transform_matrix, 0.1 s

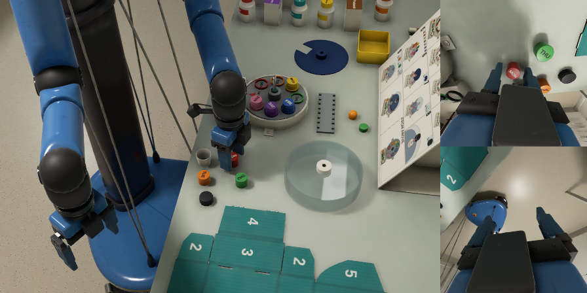R 411 -442 144, 0 0 -100, 0 -100 0, 94. L 410 -30 23, 0 0 -100, 17 -98 0, 47. Base. Camera 1046 -717 1113, -47 48 -75, 75 66 -5
right matrix: 1.000 -0.001 0.001 0.411 -0.001 -1.000 0.000 -0.442 0.001 0.000 -1.000 0.144; gripper: 0.094
left matrix: 0.985 0.173 0.003 0.410 0.173 -0.985 -0.002 -0.030 0.003 0.002 -1.000 0.023; gripper: 0.047
base: 0.000 0.000 0.000

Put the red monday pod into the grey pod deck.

right matrix: 1.000 -0.001 0.000 0.412 -0.001 -1.000 0.000 -0.442 0.000 0.000 -1.000 0.144
left matrix: 0.985 0.173 0.003 0.410 0.173 -0.985 -0.002 -0.030 0.002 0.002 -1.000 0.023; gripper: 0.024
